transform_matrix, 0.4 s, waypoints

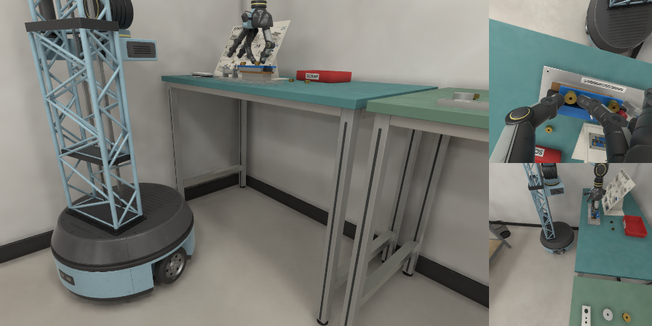R 353 -493 951, 1 0 -100, 15 99 0, 21, tips 0 -23 176, 30 125 156, 0 22 179, -30 122 160. Base. Camera -735 -1065 951, 81 47 -35, 50 -86 1
matrix: -0.988 0.151 0.008 0.353 0.151 0.988 -0.002 -0.493 -0.009 -0.001 -1.000 0.951; gripper: 0.021; thumb: 0.000 -0.023 0.176; index: 0.030 0.125 0.156; middle: 0.000 0.022 0.179; ring: -0.030 0.122 0.160
base: 0.000 0.000 0.000

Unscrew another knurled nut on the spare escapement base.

matrix: -0.586 0.810 0.003 0.353 0.810 0.586 0.000 -0.492 -0.002 0.002 -1.000 0.953; gripper: 0.031; thumb: 0.000 -0.027 0.176; index: 0.030 0.125 0.158; middle: 0.000 0.026 0.178; ring: -0.030 0.124 0.157
